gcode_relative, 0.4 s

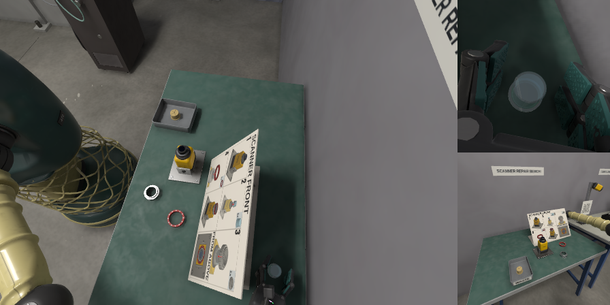R 949 -640 38, 51 64 -57, 79 -62 0, 64. Camera 792 -606 813, 7 44 -89, 99 -12 2

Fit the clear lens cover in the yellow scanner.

G91 G1 X0.0 Y1.5 Z0.7 A0.0 B0.0 C0.0 S26.0
